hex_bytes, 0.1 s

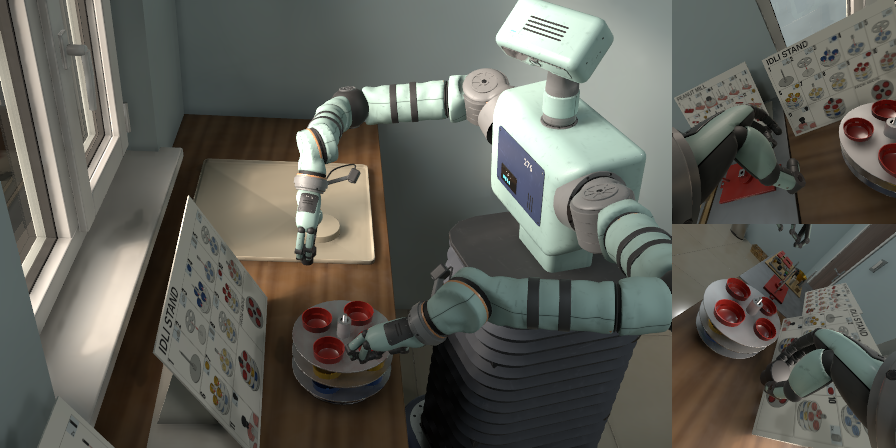R -10 885 1151, 0 100 0, -22 0 -98, 29, tips 12 18 104, 18 59 105, 3 59 105. L 101 838 825, -11 94 33, 96 2 27, 26, tips 13 -13 91, 13 -66 92, 6 -37 63. Base. Camera 1070, 3 58 81, 100 -5 0

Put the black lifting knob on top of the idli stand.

8AD8FB7BC7FC7F2772D4C7FE81A7F37F87EF7FD80A7F37FE800800800800800800ACD800800800800800800800800800800800800
